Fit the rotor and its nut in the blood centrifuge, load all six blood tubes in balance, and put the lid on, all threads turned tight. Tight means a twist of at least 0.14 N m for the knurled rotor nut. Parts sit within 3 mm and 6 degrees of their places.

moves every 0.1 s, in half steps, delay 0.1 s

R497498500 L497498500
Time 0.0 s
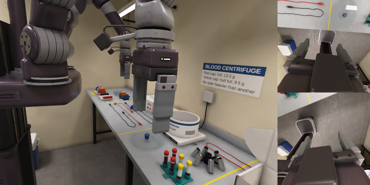C513 R506529319499600500534501406094e463425345 L481530470500600500534500406094e431425461

B503499505
B510497518
B520495534
B529493549
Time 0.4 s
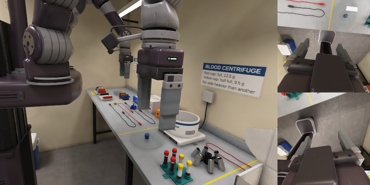C513 R511529322500600501538501407094e466425347 L480530472501600500537500407094e431425462

L508504506 B536492561
B538491565
B538491565
B535492560
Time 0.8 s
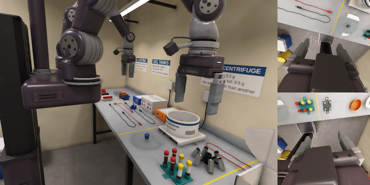C513 R541530347499600500554501416094e490425361 L484530489500600500553500416094e436425469

B529494549
B520496534
B510498518
hold
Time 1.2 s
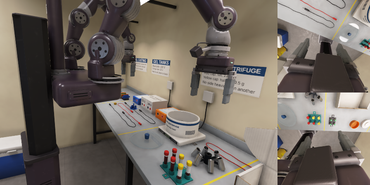C513 R558529368499600500564501424094e507425377 L483530501500600500564500423094e438424475

hold
hold
hold
hold
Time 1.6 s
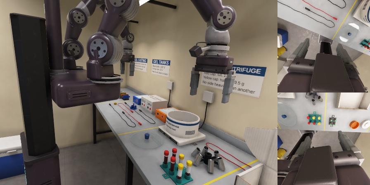C513 R557529367499600500564501424094e508425378 L482530500501600500564500423094e438424476

hold
hold
hold
R508518513500498500460
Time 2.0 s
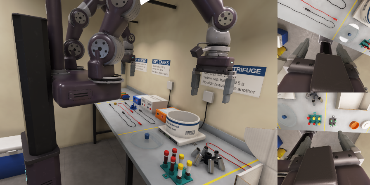C513 R558529368499600500565501424094e509425378 L483530501500600500564500423094e439425476

R521544531500496500460
R535562544500494500460
R541570551501494498486
R542574554500494497500
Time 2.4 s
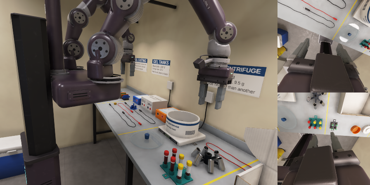C513 R563538373498600500567501425046e516430380 L482530501500600500564500423094e439425476

R539574552500492497500
R539574552502492497500
R540574553502492497500
R542576554500492497500
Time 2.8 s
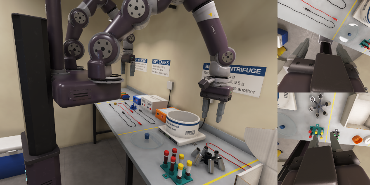C513 R573556386499600500571501430042e530442385 L482530501500600500564500423094e439424476

R541574551500494497500
R537574548502494497500
R533576543502494497500
R524578531500496497500
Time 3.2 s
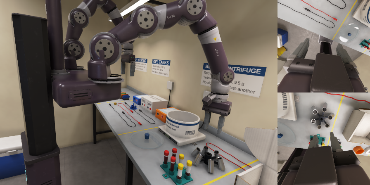C513 R583573397499600500574501433042e540458392 L482530501500600500564500423094e439424476

R516576522
R508572513501498498500
R502560504
R498534499
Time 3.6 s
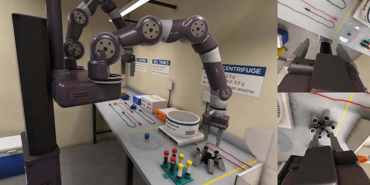C513 R586590401499600500576501435042e546474396 L482530501500600500564500423094e439424476

hold
R497498500
hold
hold
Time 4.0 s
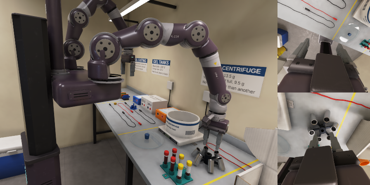C513 R586592401500600500576500435042e547478395 L482530501500600500564500423094e439424476

hold
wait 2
R494496501
R494494501
hold
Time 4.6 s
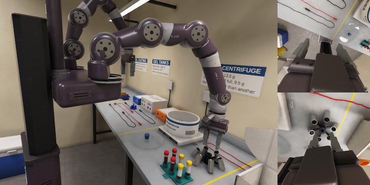C513 R586592401500600500576500435042e547478395 L482530501500600500564500423094e439424476

hold
hold
R496522502
R495544506500502500500
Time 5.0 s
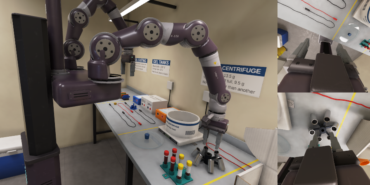C513 R586593401500600500576500435042e547477396 L482530501500600500564500423094e439424476

R495552506
R498548503
R497544500
R497536500
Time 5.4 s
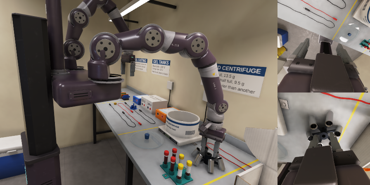C513 R586604402499600500575501434042e549487396 L482530501500600500564500423094e439424476

R497520500
hold
R497498500
R497498500501500498460
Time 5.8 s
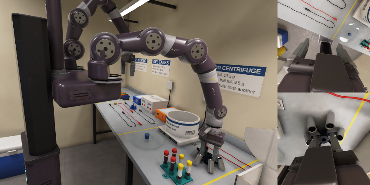C513 R586608402499600500575500434042e549492396 L482530501500600500564500423094e439424476

R497498500500500500460
R497496500500500500470
hold
hold
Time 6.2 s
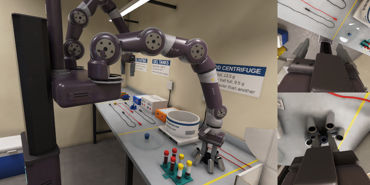C513 R585608402500600500575501434030e549492396 L482530501500600500564500423094e439424476

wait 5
R497462500
R497426500
R499402502
R497388500
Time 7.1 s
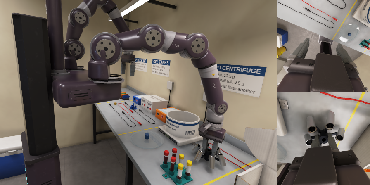C513 R585601402500600501575500434030e548485396 L483530501500600500564500423094e439424476

R497384500
R498382499
R497384500
R497398500
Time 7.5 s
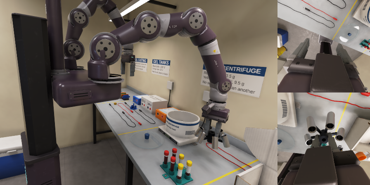C513 R585581402500600501575500434030e543465396 L482530501500600500564500423094e439424476

R497462500
R497522500
R500532500
R500510500
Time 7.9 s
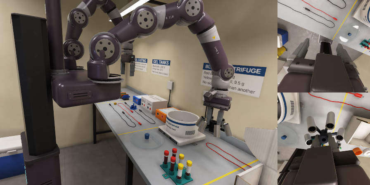C513 R585569402499600500575501434030e541459395 L482530501500600500564500423094e439424476

hold
hold
hold
hold
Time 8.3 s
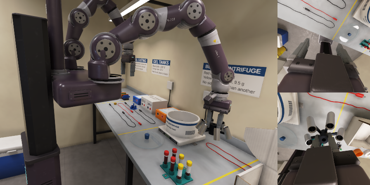C513 R585571402500600500575501434030e541460395 L482530501500600500564500423094e439424476

B500503500
B499511500
B498524500
B497536501
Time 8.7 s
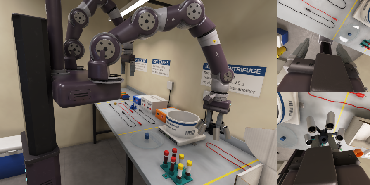C513 R585571402499600501575501434030e540460397 L482530501500600500564500423094e437424477

B496546501
B495554501
B495561501
B495563501
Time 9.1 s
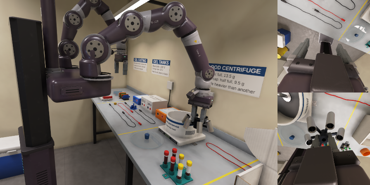C513 R570571417500600500575501434030e526460411 L467530516500600500565500424094e423424491

B495564501
B495561501
B496556501
B496548501
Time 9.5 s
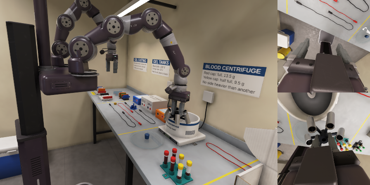C513 R551571437500600500576500434030e507460430 L447530536500600500565500424094e404424510

B497539500
B498528500
B499516500
B501505501
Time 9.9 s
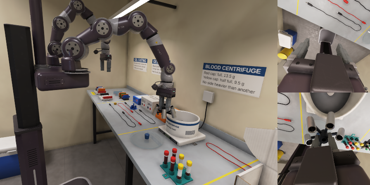C513 R538570450500600500576500435030e494460443 L434530549501600500565499424094e391424522

B509501501
B520502500
B531505500
B541507501
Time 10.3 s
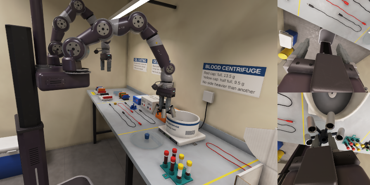C513 R540571452500600501576501435030e496460447 L436530550501600501565500424094e393425526

B549509501
B554510501
B558510501
B559509502
